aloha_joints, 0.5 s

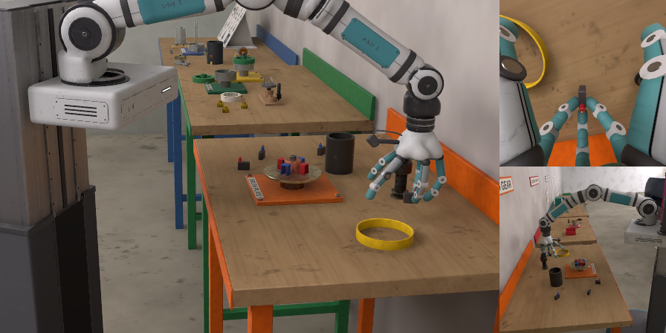R joints -14 67 57 0 55 -29, 742 168 58, 1 0 -100, 73 68 1, 89, tips 0 -119 127, 109 -35 131, 7 9 148, -16 22 147, -11 -5 148. Torso joints 862. Base. Camera 788 -1283 595, -27 91 -32, 96 29 1
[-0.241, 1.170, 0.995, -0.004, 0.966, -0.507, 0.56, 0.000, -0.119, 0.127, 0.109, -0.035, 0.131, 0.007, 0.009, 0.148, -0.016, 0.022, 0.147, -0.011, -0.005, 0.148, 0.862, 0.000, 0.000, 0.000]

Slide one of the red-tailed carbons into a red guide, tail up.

[-0.326, 0.888, 1.490, -0.004, 0.759, -0.206, 0.47, 0.000, -0.119, 0.127, 0.111, -0.036, 0.129, -0.001, 0.001, 0.141, -0.016, 0.022, 0.147, -0.001, 0.001, 0.143, 0.862, 0.000, 0.000, 0.000]
